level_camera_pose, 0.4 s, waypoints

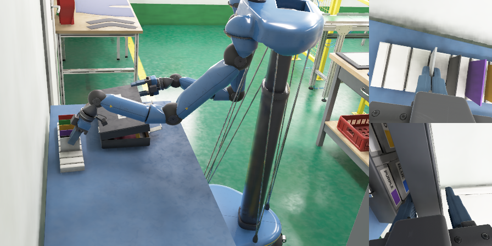R -183 1001 2048, -95 21 -22, -20 -98 -5, 52. L -399 1025 1564, -48 87 -14, -28 0 96, 6. Base. Camera 1102, 4 50 87, 100 -8 0
R454750762405521478480402495052 L400756641452587486472500596006 B500500500

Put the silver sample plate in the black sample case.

R454750762405522478479402495052 L406748637452587486472500596003 B500500499
